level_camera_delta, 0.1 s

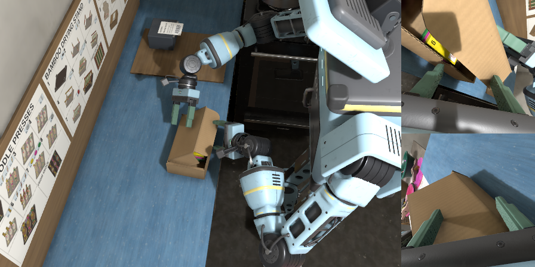R -85 1145 819, -16 58 -80, -57 61 55, 90. L 42 1134 756, -55 57 61, -2 -74 67, 80. Base. Camera 2048, -1 83 56, 100 1 0

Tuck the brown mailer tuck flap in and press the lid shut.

R505497501500503499500 L501514500500502500499
